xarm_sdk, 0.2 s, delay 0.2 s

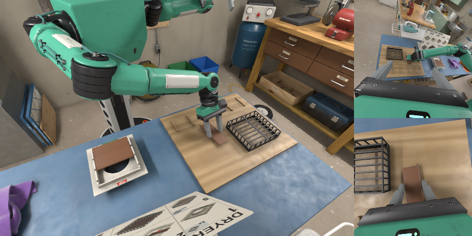R 679 41 893, 43 -10 -90, -24 -97 0, 48. L 455 283 1275, 63 -59 -51, -58 -79 21, 110. Camera 878 -409 1430, -48 52 -71, 73 68 1
right.set_servo_cartesian([678.6, 40.6, 893.2, -179.8, -26.0, -14.1])
right.set_gripper_position(370)
left.set_servo_cartesian([454.7, 283.2, 1274.6, 157.5, -56.8, -17.0])
left.set_gripper_position(850)

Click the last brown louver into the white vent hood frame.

right.set_servo_cartesian([676.3, 34.3, 933.4, -179.8, -25.9, -14.1])
right.set_gripper_position(294)
left.set_servo_cartesian([454.0, 282.9, 1275.2, 157.7, -56.9, -17.1])
